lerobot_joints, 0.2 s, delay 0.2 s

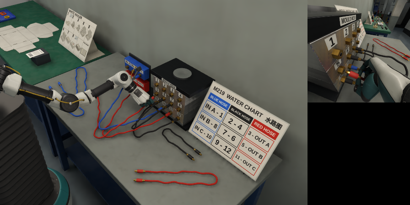R joints 39 36 54 -13 -72 107, 529 -678 942, 47 -19 -86, -38 -92 0, 0, tips 17 35 106, 19 55 108, 7 45 62, -10 43 56, -22 42 51. Torso joints 363. Base. Camera -603 -1311 2010, 68 37 -64, 48 -88 1
{"j1.pos": 38.7, "j2.pos": 35.7, "j3.pos": 54.2, "j4.pos": -12.7, "j5.pos": -72.2, "j6.pos": 107.4, "grip.pos": 0, "thumb_x.pos": 17.0, "thumb_y.pos": 34.9, "thumb_z.pos": 106.1, "index_x.pos": 19.3, "index_y.pos": 55.3, "index_z.pos": 108.0, "middle_x.pos": 6.6, "middle_y.pos": 45.2, "middle_z.pos": 62.4, "ring_x.pos": -10.5, "ring_y.pos": 43.2, "ring_z.pos": 55.7, "little_x.pos": -21.8, "little_y.pos": 41.6, "little_z.pos": 50.8, "t1.pos": 363.0, "forward.pos": 0.0, "left.pos": 0.0, "turn_left.pos": 0.0}

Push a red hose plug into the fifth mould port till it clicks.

{"j1.pos": 39.6, "j2.pos": 35.3, "j3.pos": 52.8, "j4.pos": -14.0, "j5.pos": -71.8, "j6.pos": 108.2, "grip.pos": 0, "thumb_x.pos": 18.0, "thumb_y.pos": 43.9, "thumb_z.pos": 102.0, "index_x.pos": 20.6, "index_y.pos": 46.3, "index_z.pos": 103.0, "middle_x.pos": 6.6, "middle_y.pos": 44.4, "middle_z.pos": 62.9, "ring_x.pos": -10.7, "ring_y.pos": 43.5, "ring_z.pos": 55.5, "little_x.pos": -21.4, "little_y.pos": 41.5, "little_z.pos": 50.8, "t1.pos": 363.0, "forward.pos": -0.1, "left.pos": -0.2, "turn_left.pos": 0.0}
